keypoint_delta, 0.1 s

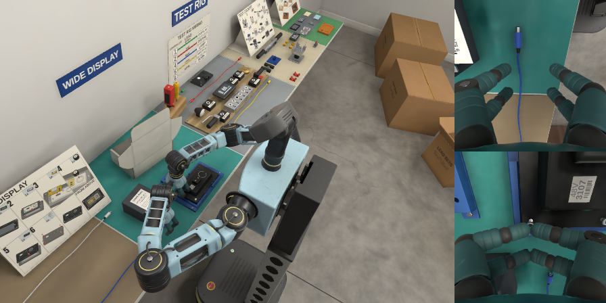R -92 1260 869, 0 100 0, 87 0 -49, 0, tips 19 -7 109, 19 8 109, -19 6 108, -19 -6 108. L -124 1217 674, 0 100 0, 88 0 -48, 47, tips 19 32 131, 19 -32 131, -19 -32 131, -19 32 131. Base. Camera 1299, 8 74 67, 99 -11 0

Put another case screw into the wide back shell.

R500505499t500502498i500497498m500498499r500503498 Lt500501500i500501500m500500500r500500500 B500500500
